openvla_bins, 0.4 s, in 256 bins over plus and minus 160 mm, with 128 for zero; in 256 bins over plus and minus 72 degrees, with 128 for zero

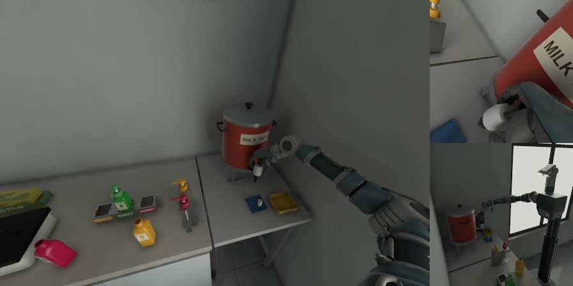R 217 126 721, 1 82 58, -67 -43 61, 50, tips 15 15 124, 24 80 125, 6 80 126, -10 40 65, -21 39 59. Base. Camera 725, 0 -81 -58

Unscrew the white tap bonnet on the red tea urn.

127 128 128 128 184 168 135 128 127 129 128 128 128 128 128 128 128 128 128 128 128 129 128 128 128
